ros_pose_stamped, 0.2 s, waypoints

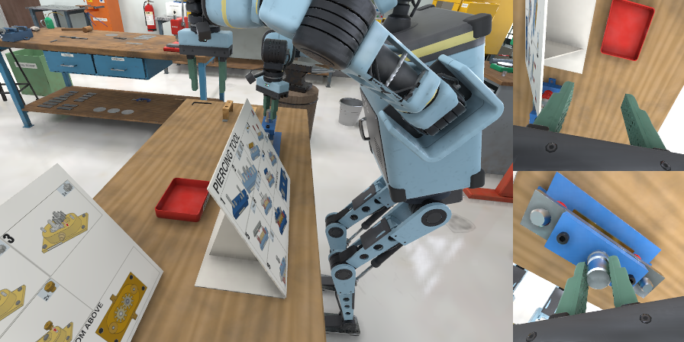R 422 -56 989, 1 1 -100, 75 -67 0, 24. L 560 220 1161, -1 0 -100, 100 1 -1, 57. Base. Camera 372 885 1380, 7 -83 -56, -99 -12 5
right_pose: {position: {x: 0.4216, y: -0.0560, z: 0.9893}, orientation: {x: -0.913, y: -0.408, z: -0.004, w: 0.002}}
right_gripper: {position: 0.0244}
left_pose: {position: {x: 0.5600, y: 0.2200, z: 1.1610}, orientation: {x: -0.705, y: -0.709, z: 0.004, w: 0.002}}
left_gripper: {position: 0.0568}
base: {forward: 0.0000, left: 0.0000, turn_left: 0.000}

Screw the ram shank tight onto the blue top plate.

right_pose: {position: {x: 0.4221, y: -0.0561, z: 0.9893}, orientation: {x: -0.984, y: -0.179, z: 0.000, w: 0.003}}
right_gripper: {position: 0.0003}
left_pose: {position: {x: 0.5598, y: 0.2198, z: 1.1610}, orientation: {x: -0.705, y: -0.709, z: 0.004, w: 0.002}}
base: {forward: 0.0000, left: -0.0001, turn_left: 0.000}
